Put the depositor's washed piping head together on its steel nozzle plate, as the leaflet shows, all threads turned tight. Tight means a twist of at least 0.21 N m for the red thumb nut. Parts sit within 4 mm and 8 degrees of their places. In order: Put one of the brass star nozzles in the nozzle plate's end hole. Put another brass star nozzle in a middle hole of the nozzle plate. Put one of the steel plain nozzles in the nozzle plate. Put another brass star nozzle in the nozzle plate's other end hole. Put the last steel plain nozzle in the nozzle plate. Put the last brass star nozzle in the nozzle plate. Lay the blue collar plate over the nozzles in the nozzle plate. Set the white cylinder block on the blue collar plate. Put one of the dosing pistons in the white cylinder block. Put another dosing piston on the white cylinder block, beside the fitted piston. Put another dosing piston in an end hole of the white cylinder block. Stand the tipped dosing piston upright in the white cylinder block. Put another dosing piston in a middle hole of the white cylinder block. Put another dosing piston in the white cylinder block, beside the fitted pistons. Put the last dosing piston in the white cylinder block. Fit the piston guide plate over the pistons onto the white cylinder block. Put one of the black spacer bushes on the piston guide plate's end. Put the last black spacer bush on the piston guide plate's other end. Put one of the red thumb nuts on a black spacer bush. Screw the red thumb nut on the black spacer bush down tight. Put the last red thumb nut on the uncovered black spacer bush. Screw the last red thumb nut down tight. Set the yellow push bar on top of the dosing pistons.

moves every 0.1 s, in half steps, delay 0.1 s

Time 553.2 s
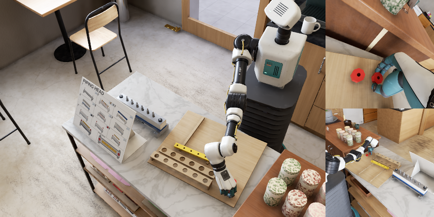C546 R552833433500600499549499413026t515523625i523566626m506565626r490540566l478539560e572782524

R501480503i500495499m500497499l501500497
R504470502t500509498m500496498r500500497
R505464503r500500497l501500498
R504456502l500500498
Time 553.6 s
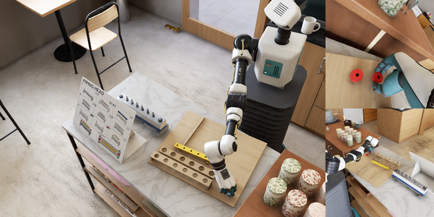C546 R552830433500600499549499413024t515526624i524565626m506566625r490540563l479539557e572782524

R504452502i499494499r500500497l500500498
R504462502t501510498l500500498
Rr500501497l500501498
Rm500495499l500501498
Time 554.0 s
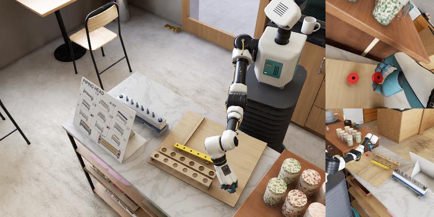C546 R552822433500600499549499413024t515526624i524565626m507565625r490540559l479539554e573781524

Rl500501498
R502496501i499494498r499501498l500501498
Rt501511497
R495492511r500501499l500501499
